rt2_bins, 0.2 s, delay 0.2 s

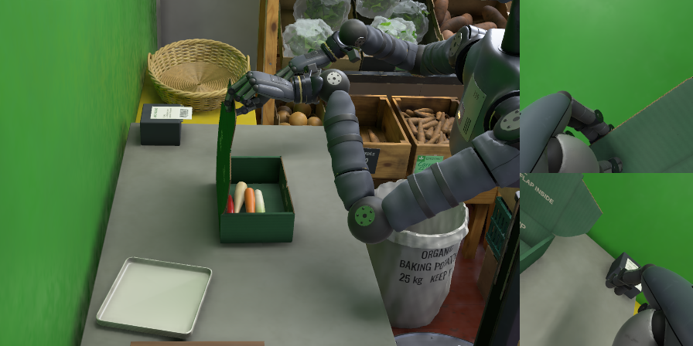R 490 -302 181, 20 4 -98, 96 20 21, 96, tips 15 -12 123, 23 106 124, 6 107 126, -10 40 66, -21 39 60. L 635 15 291, 71 10 -69, -69 -10 -72, 6, tips 15 -34 125, 24 -57 126, 6 -54 126, -10 -40 65, -22 -40 59. Base. Camera 545 1364 954, 1 -85 -52, -100 -5 5

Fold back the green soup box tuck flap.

0 128 128 128 128 128 128 0 128 128 128 128 128 128 128 128 128 128 128 128 128 128 128 122 127 116 132 95 127 255 128 127 128 128 129 128 128 129 127 128 128 127 128 127 127 128 128 128
